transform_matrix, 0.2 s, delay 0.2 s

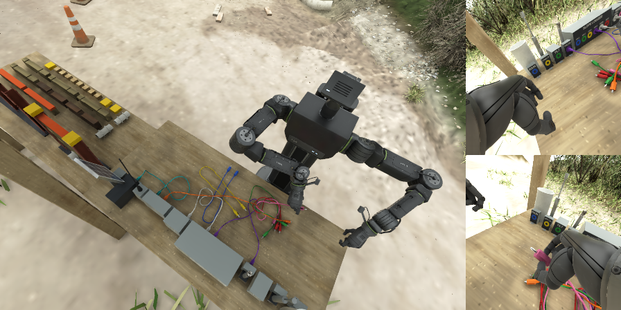R 387 131 180, -7 40 -91, 99 15 0, 2, tips 15 29 89, 16 49 91, 5 37 53, -9 35 47, -18 35 43. L 389 351 172, -2 -26 -97, -100 8 0, 15, tips 14 -20 90, 14 -59 91, 5 -37 62, -8 -34 55, -18 -33 50. Base. Camera 892 -19 1182, -48 -23 -85, -56 82 9
right matrix: -0.136 0.989 -0.065 0.387 0.903 0.151 0.403 0.131 0.408 -0.004 -0.913 0.180; gripper: 0.002; thumb: 0.015 0.029 0.089; index: 0.016 0.049 0.091; middle: 0.005 0.037 0.053; ring: -0.009 0.035 0.047; little: -0.018 0.035 0.043
left matrix: -0.080 -0.997 -0.020 0.389 -0.963 0.083 -0.258 0.351 0.259 -0.002 -0.966 0.172; gripper: 0.015; thumb: 0.014 -0.020 0.090; index: 0.014 -0.059 0.091; middle: 0.005 -0.037 0.062; ring: -0.008 -0.034 0.055; little: -0.018 -0.033 0.050
base: 0.000 0.000 0.000

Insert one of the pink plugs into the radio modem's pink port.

right matrix: -0.124 0.986 -0.114 0.406 0.709 0.169 0.684 0.121 0.694 0.004 -0.720 0.299; gripper: 0.000; thumb: 0.018 0.050 0.077; index: 0.019 0.029 0.077; middle: 0.005 0.037 0.054; little: -0.018 0.035 0.042
left matrix: -0.080 -0.997 -0.020 0.389 -0.963 0.083 -0.257 0.351 0.258 -0.002 -0.966 0.172; thumb: 0.014 -0.020 0.091; index: 0.014 -0.059 0.092
